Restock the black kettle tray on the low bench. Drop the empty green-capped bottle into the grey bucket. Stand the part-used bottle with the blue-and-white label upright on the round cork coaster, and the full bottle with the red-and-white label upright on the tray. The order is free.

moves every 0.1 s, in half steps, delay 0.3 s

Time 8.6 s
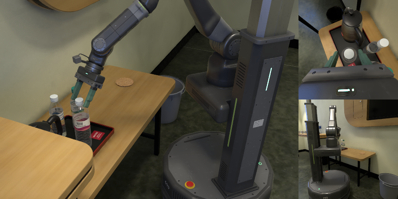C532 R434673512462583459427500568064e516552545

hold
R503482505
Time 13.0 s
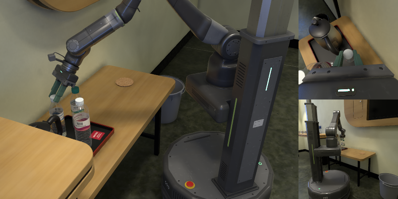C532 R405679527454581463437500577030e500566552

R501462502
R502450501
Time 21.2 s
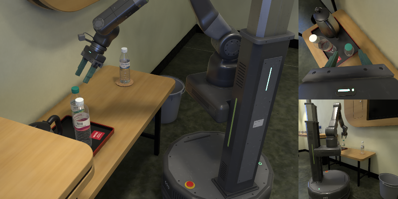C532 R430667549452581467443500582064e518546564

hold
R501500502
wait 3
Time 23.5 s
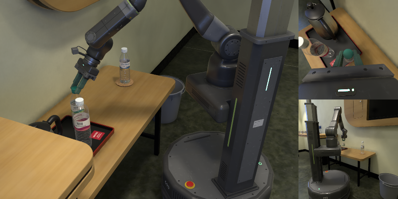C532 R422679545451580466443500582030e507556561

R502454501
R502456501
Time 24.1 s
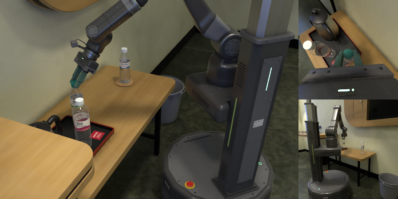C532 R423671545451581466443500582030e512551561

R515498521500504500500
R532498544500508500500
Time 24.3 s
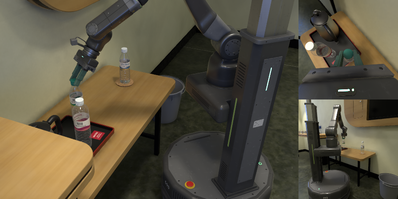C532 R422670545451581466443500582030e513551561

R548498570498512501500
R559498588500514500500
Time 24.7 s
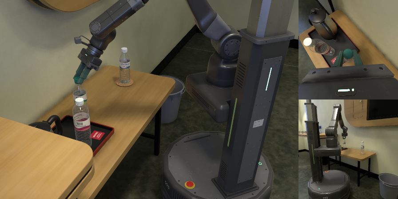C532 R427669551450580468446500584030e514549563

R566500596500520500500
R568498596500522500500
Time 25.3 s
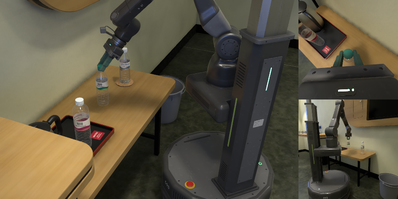C532 R447669581444580479465500594030e525541578

R568500596500526500500
R568500596502528501500
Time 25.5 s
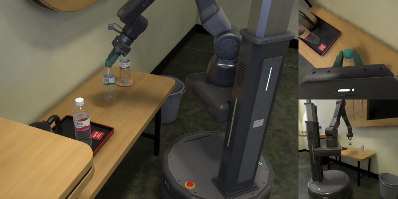C532 R454669592442580483473500596030e529539583

R566500596502528501500
R565500598500528500500
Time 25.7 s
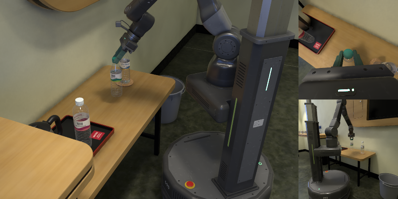C532 R461669602441580489482500598030e532538587

R565500600500530500500
R562498601500530500500
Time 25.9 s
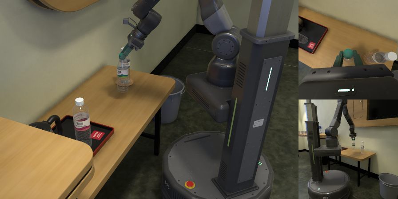C532 R469669612440580495492500600030e536537592

R560498603502530501500
R557500604502530501500
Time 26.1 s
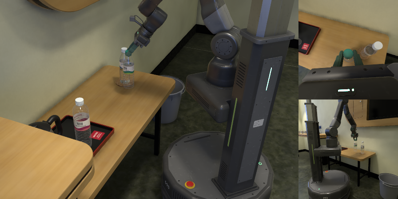C532 R475669623440580501502500600030e540536597

R555500604500530500500
R553500605500528500500
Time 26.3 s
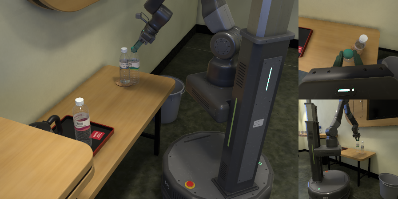C532 R480669631440580506511500599030e543536601

R550498606502528501500
R550498608502528501500
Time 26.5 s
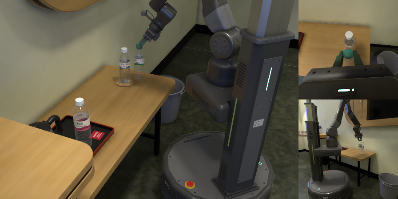C532 R488669645441579515524500597030e546536605

R548498608502526501500
R546502607502524501500
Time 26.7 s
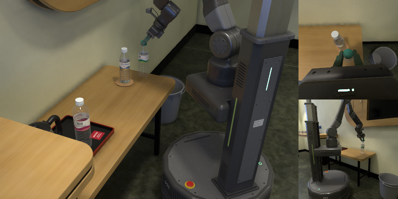C532 R494670657443579520534501594030e548537610

R545516605502522501500
R541532602500522500500
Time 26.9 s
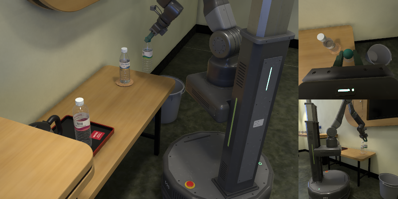C532 R499669668445579526544500590030e550538614

R539548595500520500500
R537560588502518501500
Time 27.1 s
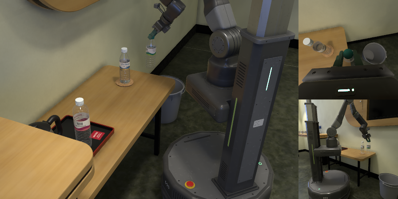C532 R504670680447579531551500586030e552540619

R533572579502514501500
R530578574502512501500
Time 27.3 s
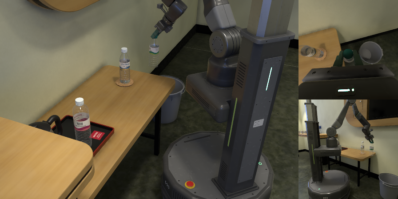C532 R508674691450579535558501582030e552543626

R529584570502512501500
R530586566500512500500
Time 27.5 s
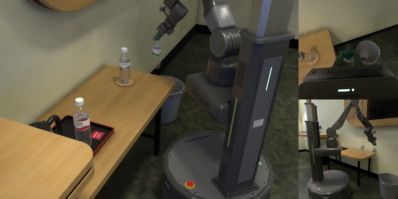C532 R512682700452579538562500578030e552549634

R529586563500510500500
R527586563502510501500
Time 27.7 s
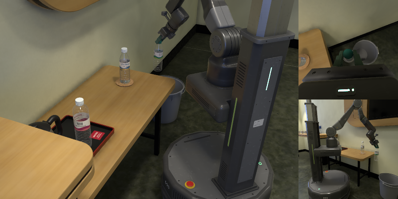C532 R515691708453579541566500575030e552556643

R527588563502510501500
R527590563500510500500
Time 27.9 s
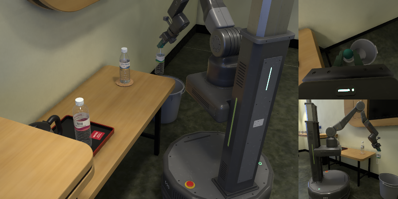C532 R518700715455579542569500573030e552565652

R524592558
R523594554502504501500
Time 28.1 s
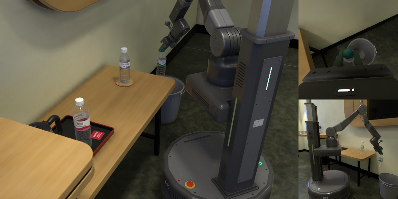C532 R521710722457579544571500570030e553574659

R520598549
R518600542
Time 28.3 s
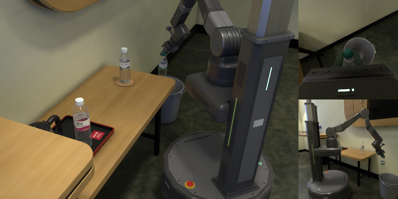C532 R524720729458579545574500568030e554583665

R516604535
R511604530
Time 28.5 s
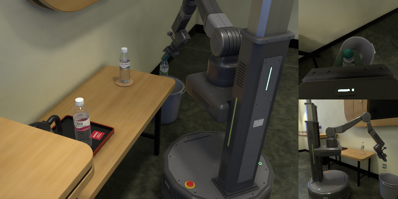C532 R526731735458578546574500567030e555594670

R508602525
R509594521
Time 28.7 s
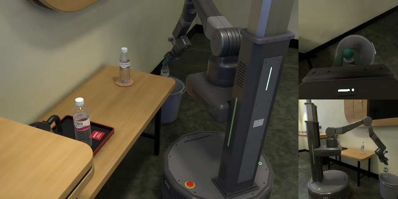C532 R528742739458578546574500567030e557605674

R507572514
R504546509
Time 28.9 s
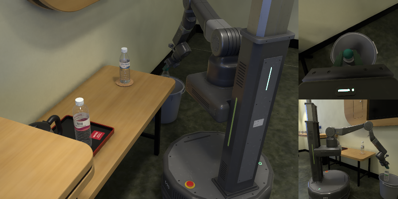C532 R529751742458578546574500567030e557617677

R503520505
hold
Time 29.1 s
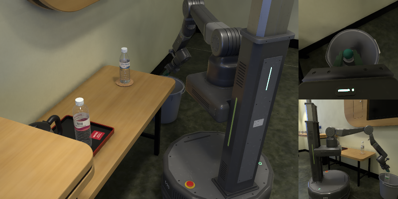C532 R530764744458578546574500567030e558629678

R501498498
hold
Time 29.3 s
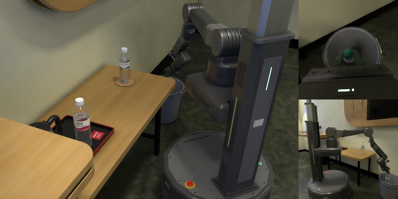C532 R530768745458578546574500567030e558635678

hold
hold
R499498498
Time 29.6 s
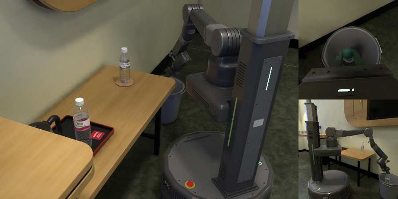C532 R531768745458578546574500567030e558636678

hold
R499498498
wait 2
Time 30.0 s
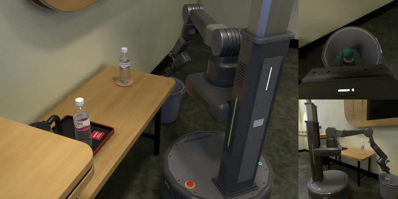C532 R530768745458578546574500567030e558636678

hold
R501498498500500500534
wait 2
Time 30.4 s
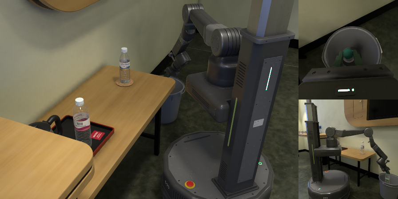C532 R530768745458578546574500567030e558636678

hold
R500498500
hold
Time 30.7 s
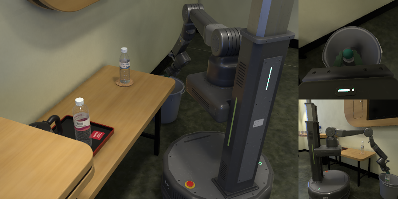C532 R530768745458578546574500567031e558636678

R501488498
R503472495
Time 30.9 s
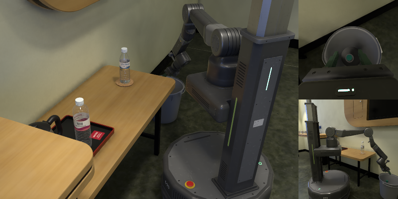C532 R530768745458578546574500567063e558635678

R506450491
R512428487
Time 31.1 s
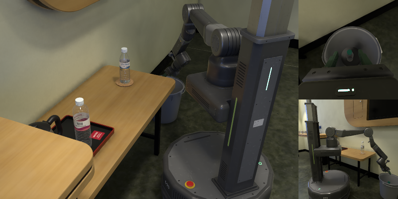C532 R530768745458578546574500567064e558636678

R515420481
R518424480
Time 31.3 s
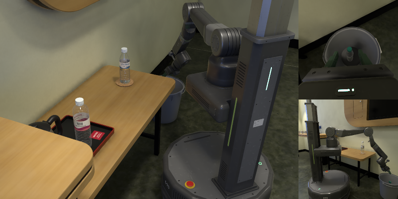C532 R530765745458578546574500567064e558633678

R516440479
R514456485
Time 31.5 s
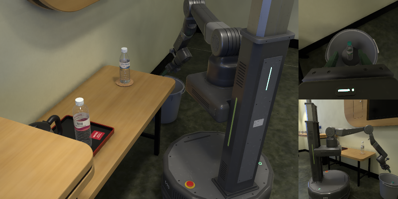C532 R532758743458578546574500567064e559625678

R509476490
R503490495
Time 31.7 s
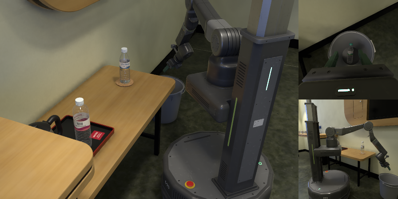C532 R533750741458578546574500567064e561616678

hold
hold
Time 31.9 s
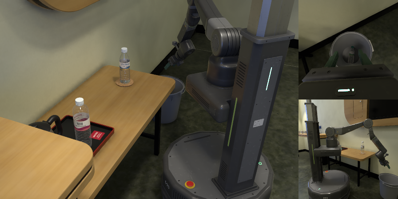C532 R535745740458578546574500567064e562611677

hold
hold
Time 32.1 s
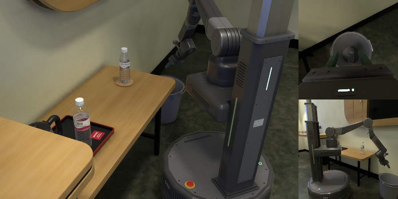C532 R536744739458578546574500567064e563610677

hold
hold
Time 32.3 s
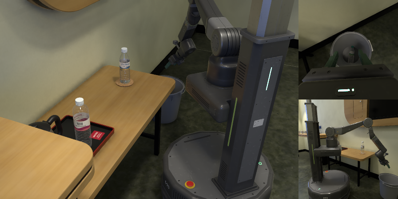C532 R535744739458578546574500567064e562610677

hold
hold
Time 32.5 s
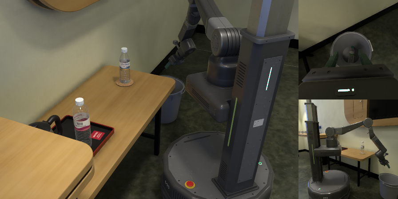C532 R535744739458578546574500567064e562610677

hold
hold
